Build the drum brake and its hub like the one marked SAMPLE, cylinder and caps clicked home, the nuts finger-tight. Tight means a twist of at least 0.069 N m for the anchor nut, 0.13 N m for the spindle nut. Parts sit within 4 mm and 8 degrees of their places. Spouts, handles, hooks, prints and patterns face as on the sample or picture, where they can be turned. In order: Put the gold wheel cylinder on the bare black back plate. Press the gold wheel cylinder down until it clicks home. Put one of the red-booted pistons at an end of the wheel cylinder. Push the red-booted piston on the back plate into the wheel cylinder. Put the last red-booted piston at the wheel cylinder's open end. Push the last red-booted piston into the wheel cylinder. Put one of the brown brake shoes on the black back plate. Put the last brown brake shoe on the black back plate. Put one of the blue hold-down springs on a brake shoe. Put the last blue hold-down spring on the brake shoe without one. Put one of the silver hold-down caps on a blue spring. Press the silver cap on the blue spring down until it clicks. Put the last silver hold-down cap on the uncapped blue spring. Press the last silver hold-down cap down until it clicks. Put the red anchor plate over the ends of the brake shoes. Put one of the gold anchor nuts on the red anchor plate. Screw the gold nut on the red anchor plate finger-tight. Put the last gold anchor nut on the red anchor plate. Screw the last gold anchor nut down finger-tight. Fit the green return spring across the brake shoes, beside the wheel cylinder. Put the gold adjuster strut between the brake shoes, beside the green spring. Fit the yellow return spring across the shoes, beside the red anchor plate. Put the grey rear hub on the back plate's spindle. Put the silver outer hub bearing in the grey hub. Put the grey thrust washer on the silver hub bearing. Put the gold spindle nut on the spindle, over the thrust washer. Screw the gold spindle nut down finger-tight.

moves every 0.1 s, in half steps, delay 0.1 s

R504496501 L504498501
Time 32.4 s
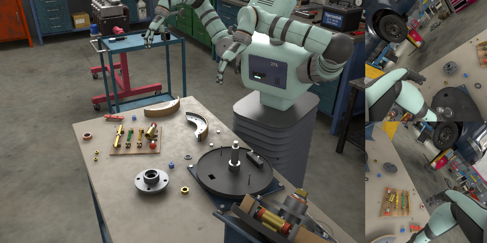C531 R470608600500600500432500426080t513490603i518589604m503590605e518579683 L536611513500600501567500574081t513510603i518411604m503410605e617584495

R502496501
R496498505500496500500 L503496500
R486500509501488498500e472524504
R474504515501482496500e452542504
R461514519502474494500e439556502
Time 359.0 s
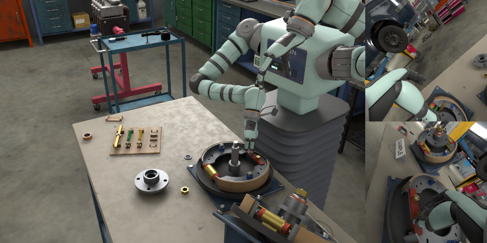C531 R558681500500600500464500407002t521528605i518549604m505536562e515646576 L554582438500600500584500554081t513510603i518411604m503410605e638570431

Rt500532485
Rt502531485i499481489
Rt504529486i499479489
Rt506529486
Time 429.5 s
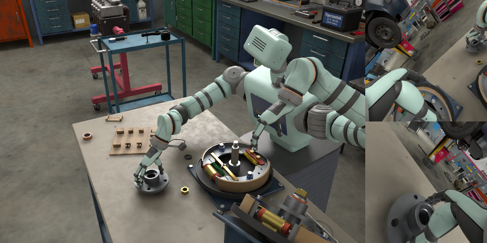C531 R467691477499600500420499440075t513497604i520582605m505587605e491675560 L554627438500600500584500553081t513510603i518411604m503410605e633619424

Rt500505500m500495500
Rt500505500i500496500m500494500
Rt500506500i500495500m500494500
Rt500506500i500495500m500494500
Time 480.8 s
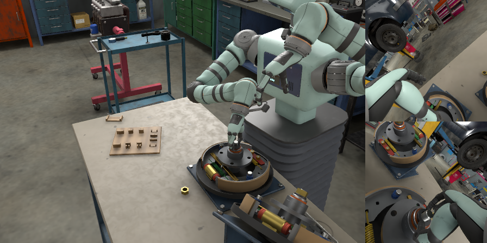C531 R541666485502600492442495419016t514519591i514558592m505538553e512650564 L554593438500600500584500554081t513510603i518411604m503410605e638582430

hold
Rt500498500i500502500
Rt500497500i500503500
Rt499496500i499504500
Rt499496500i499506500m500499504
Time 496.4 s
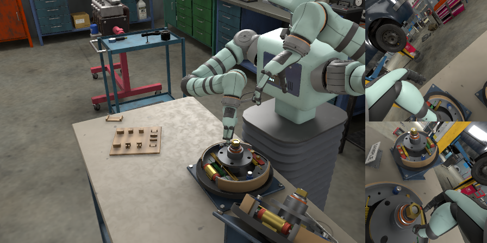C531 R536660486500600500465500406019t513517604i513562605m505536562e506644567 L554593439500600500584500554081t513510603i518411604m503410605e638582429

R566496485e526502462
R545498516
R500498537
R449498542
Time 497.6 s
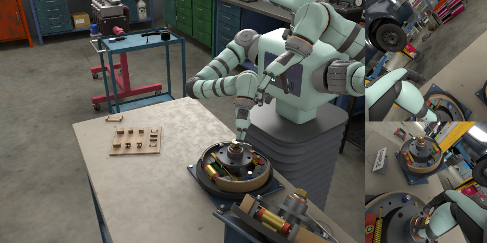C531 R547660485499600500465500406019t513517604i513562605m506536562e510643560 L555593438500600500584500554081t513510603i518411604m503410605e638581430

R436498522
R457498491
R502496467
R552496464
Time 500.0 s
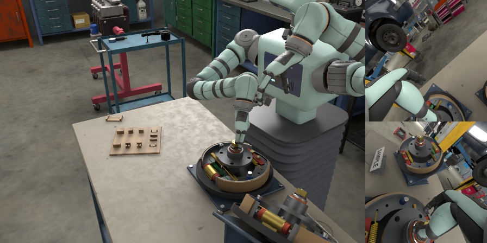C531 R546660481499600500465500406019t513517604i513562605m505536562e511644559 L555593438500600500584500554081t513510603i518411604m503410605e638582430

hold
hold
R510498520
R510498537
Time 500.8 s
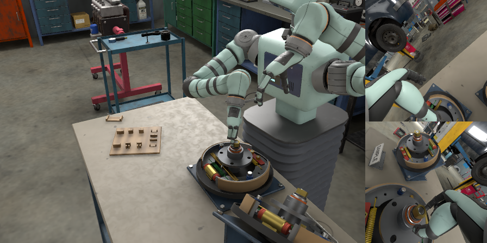C531 R538660489500600499465499406020t513517604i513563605m505536562e507645567 L554593438500600500584500554081t513510603i518411604m503410605e638582430

R526496465
R564496471
R557498500
R526498529
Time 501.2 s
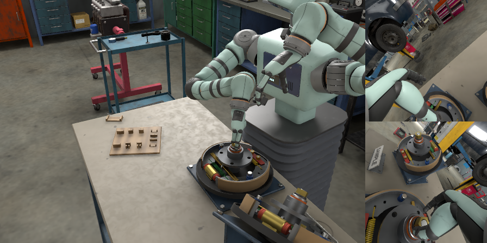C531 R545661483500600500465500406021t512515604i513562605m505536562e511644561 L554593438500600500584500554081t513510603i518411604m503410605e638582430

R475496541
R438496536
R444498505
R475498476
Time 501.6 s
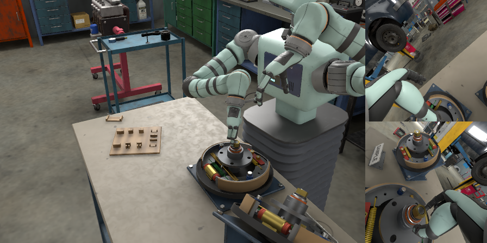C531 R538661489500600499465499406020t513517604i513563605m505536562e507645567 L554593438500600500584500554081t513510603i518411604m503410605e637582429

R527498463e524500461
R564496471e531500451
R559496501
R527498530
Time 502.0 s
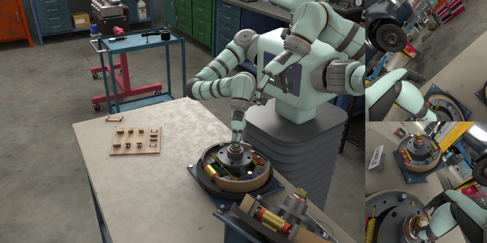C531 R545661483500600500465500406021t512515604i513562605m505536562e511645561 L554593438500600500584500554081t513510603i518411604m503410605e638581430

R475498541
R436498535
R444498505
R475496476
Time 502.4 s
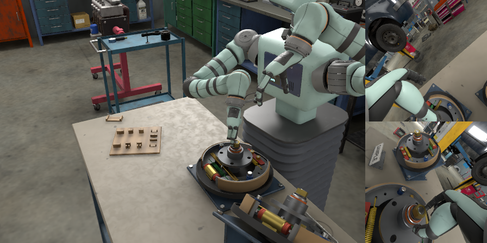C531 R538661489500600499465499406020t513517604i513563605m505536562e508646567 L554593438500600500584500554081t513510603i518411604m503410605e638581429

R527496463
R566498472
R559498501t501501500e519506474
R526498529
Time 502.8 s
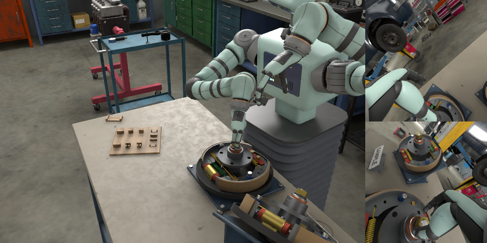C531 R545661483500600500465500406021t512515604i513562605m505536562e511644561 L554593438500600500584500554081t513510603i518411604m503410605e638581430

R475496541
R436496535
R444498505
R475498476
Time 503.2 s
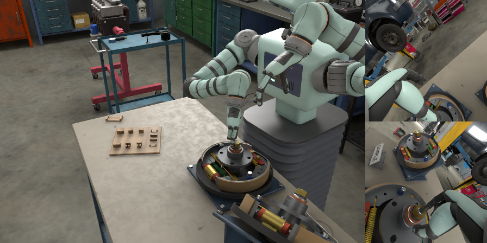C531 R538661489500600499465499406020t513517604i513563605m505536562e508646567 L554593438500600500584500554081t513510603i518411604m503410605e637582429

R526498465
R564498471
R557496500
R527496530e502510507
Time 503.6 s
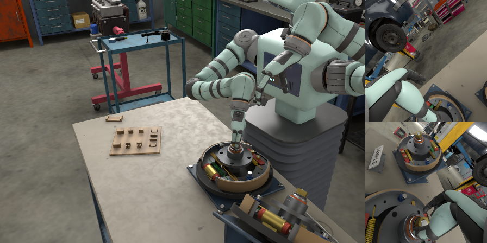C531 R545661483500600500465500406021t512515604i513562605m505536562e511645561 L554593438500600500584500554081t513510603i518411604m503410605e638582430

R475496541
R436498535
R444498505
R475498476
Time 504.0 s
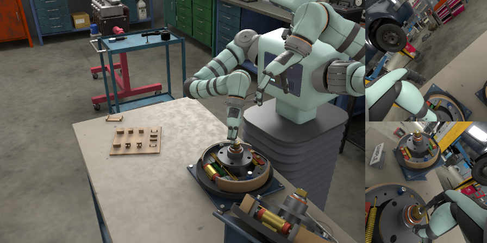C531 R538661489500600500465500406020t513517604i513563605m505536562e508647567 L554593438500600500584500554081t513510603i518411604m503410605e638581429

R526498465
R566498472
R559496501
R528496529t507504500
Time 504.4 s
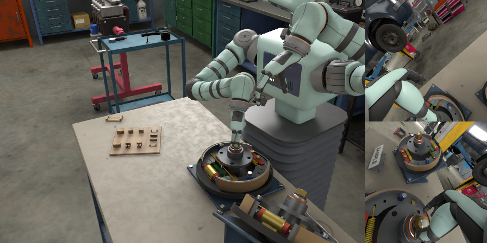C531 R544661483500600500466500406021t510515604i513562605m505536562e511645561 L554593438500600500584500554081t513510603i518411604m503410605e638582430

R476498539t502502500
R438498533t500501500e477512550
R442498504
R470498480
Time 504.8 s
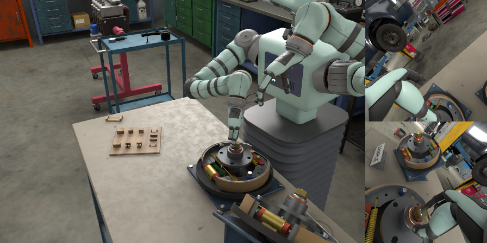C531 R539661488500600500466500406020t513517604i514564606m505536562e508647567 L555593438500600500584500554081t513510603i518411604m503410605e638581430

R524496468
R564496471
R560498500t501500500
R532496527
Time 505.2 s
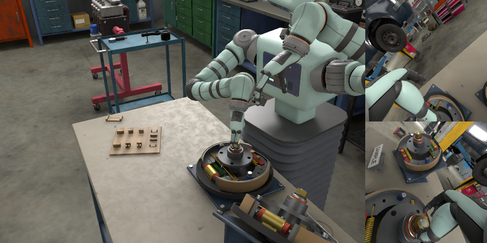C531 R544661483500600500466500406022t508514604i513562605m505536562e511646561 L554593439500600500585500553081t513510603i518411604m503410605e638581430

R477496540
R436498535
R441498506e491508526
R470498480
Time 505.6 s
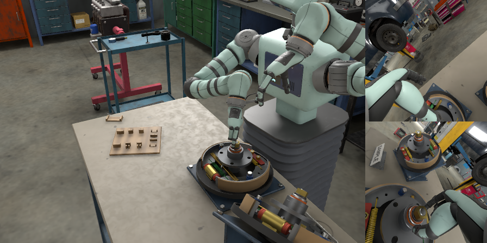C531 R539661488500600500466499406020t513517604i513564606m505536562e508646567 L555593438500600500584500554081t513510603i518411604m503410605e638581430

R525498466
R566498469
R560496500
R531496528t507505500
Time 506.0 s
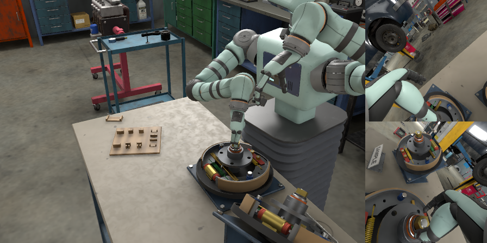C531 R544661483500600500465500406022t509514604i513562605m505536562e512646561 L554593439500600500584500553081t513510603i518411604m503410605e638581430

R477498540t502502500
R436498535
R441498506
R471498478
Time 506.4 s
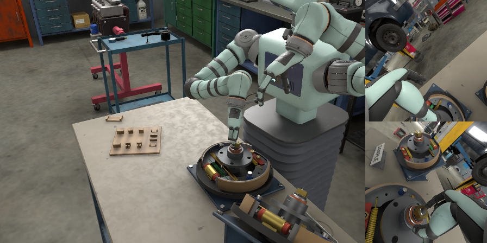C531 R539661488500600500466499406020t513517604i513564606m505536562e509647567 L555593438500600500584500554081t513510603i518411604m503410605e638581430

R525498466
R564496471e531500448
R560496500
R531496528
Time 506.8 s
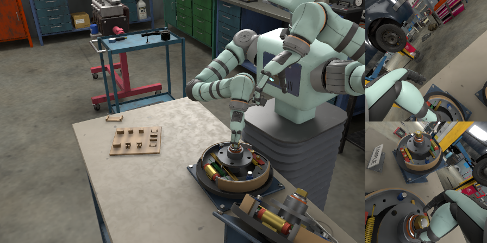C531 R544662483500600500466500406022t509514604i513562605m505536562e512646561 L554593439500600500584500553081t513510603i518411604m503410605e638582430

R477498540
R438498533
R441498506
R468498479
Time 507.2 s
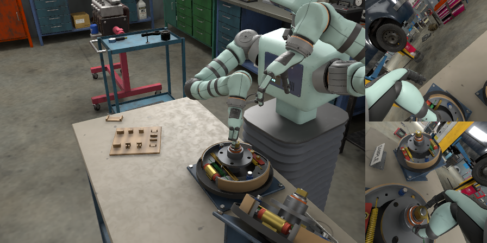C531 R539661488500600500466499406020t513517604i513564606m505536562e509648567 L555593438500600500584500554081t513510603i518411604m503410605e638582430

R524498465
R564496468
R553496482
R528496493
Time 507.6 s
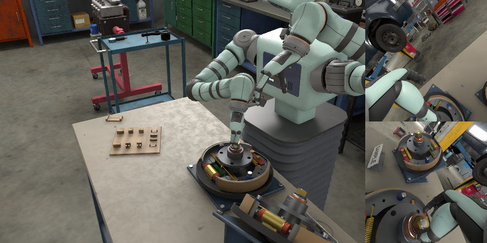C531 R544662482500600500466500406023t507513604i513562605m505536562e511646561 L554593439500600500584500553081t513510603i518411604m503410605e638582430

hold
hold
hold
hold
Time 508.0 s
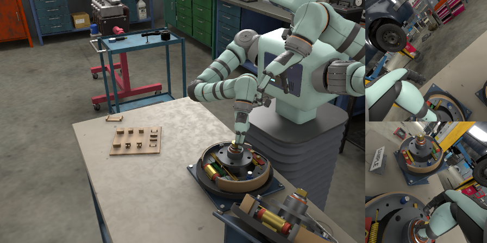C531 R545662481500600500465500406019t513517604i513562605m505536562e513646559 L554593438500600500584500554081t513510603i518411604m503410605e638582429

R502496504
R502496504
hold
R499498504
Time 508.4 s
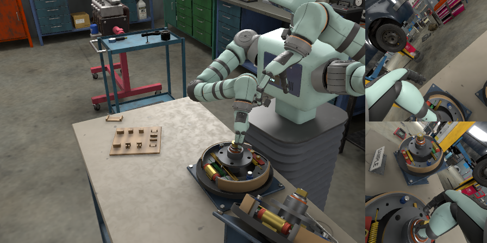C531 R545662482500600500465500406019t513517604i513562605m505536562e512646560 L554593438500600500584500554081t513510603i518411604m503410605e638582430

hold
hold
R509496522e501510508
R509496539
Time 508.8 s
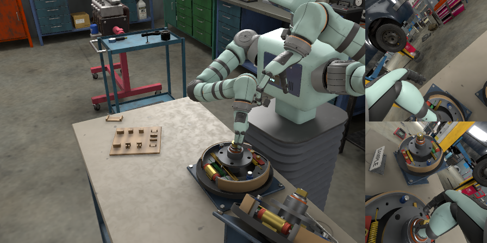C531 R545662482500600500465500406019t513517604i513562605m505536562e512646560 L554593438500600500584500554081t513510603i518411604m503410605e638582430

R473496542
R440498533
R442498504
R468498479i498494499
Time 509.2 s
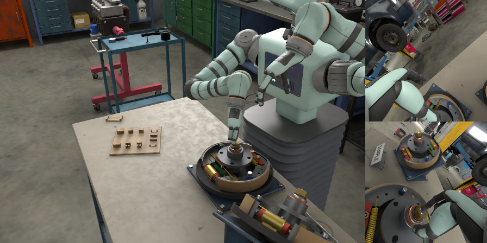C531 R539662489500600500466499406020t513517604i513564606m505536562e509648567 L555593438500600500584500554081t513510603i518411604m503410605e638581430

R522498467
R564498471
R560496500i500501500
R535494526
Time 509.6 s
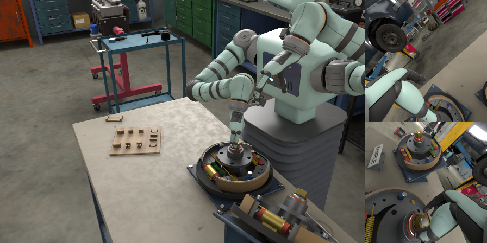C531 R544662483500600500466500406021t510515604i513561605m506536562e512647562 L554593439500600500585500553081t513510603i518411604m503410605e638581430

R492496524
R463498510
R469498502
Ri500499500
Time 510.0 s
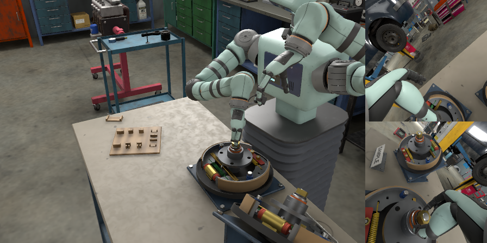C531 R542662486500600500465500406019t513517604i513562605m506536562e510647564 L554593438500600500584500554081t513510603i518411604m503410605e638581430

hold
hold
hold
hold
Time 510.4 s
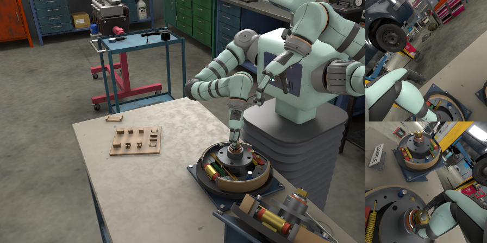C531 R541662486500600500465500406019t513517604i513561605m506536562e510647564 L554593438500600500584500554081t513510603i518411604m503410605e638581430

R496498505500506500500e504506501
R494498505500514500500e504504498
R492496507500520500500e501498496
R491496508500524500500
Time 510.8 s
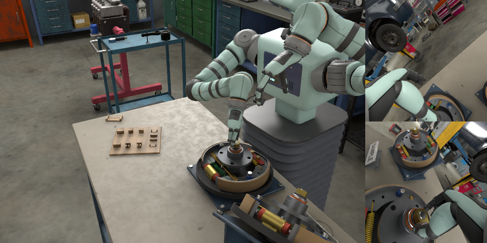C531 R540662486500600500459500409019t513517604i513561605m506536562e511647564 L554593438500600500584500554081t513510603i518411604m503410605e638581430

R492496507500522500500
R494496505500514500500
R496498505500508500500
hold
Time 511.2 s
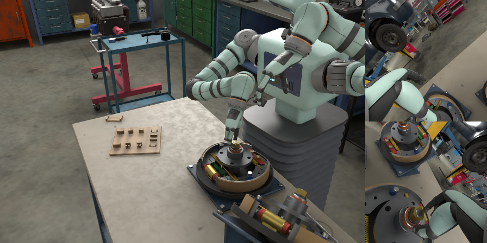C531 R539662487500600500447500415019t513517604i513561605m506536562e510646563 L554593438500600500584500554081t513510603i518411604m503410605e638581430

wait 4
R503496502
hold
hold
hold
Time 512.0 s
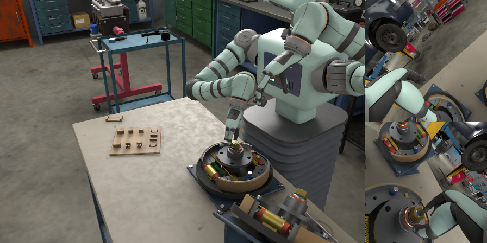C531 R539662487500600500446500416019t513517604i513561605m506536562e511646563 L554593438500600500584500554081t513510603i518411604m503410605e638581430

Rt514498500i505501500
Rt517498499
Rt516498499
Rt510499499
hold
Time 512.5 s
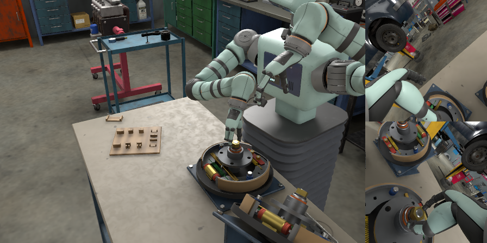C531 R539662487500600500446500416021t529515604i517562605m506536562e511646563 L554593438500600500584500554081t513510603i518411604m503410605e638581430

hold
hold
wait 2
Rt499514500i501490501
Rt498522499i500482496
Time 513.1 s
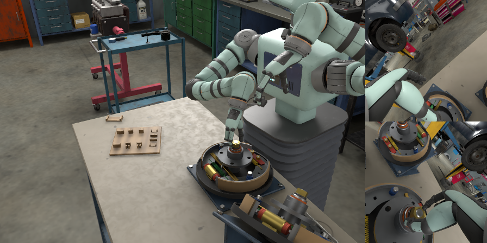C531 R539662487500600500446500416022t534514603i518562605m506536562e511646563 L554593438500600500584500554081t513510603i518411604m503410605e638581430

Ri499481495
Rt498518497i499480492
Rt496528492i499481492
Rt493533488
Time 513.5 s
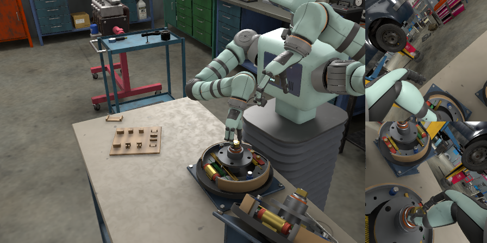C531 R539662487500600500446500416008t533524605i519554605m506536562e511646563 L554593438500600500584500554081t513510603i518411604m503410605e638581430

Rt495533488
Rt497533487
Rt496532487i498479491
R498498499
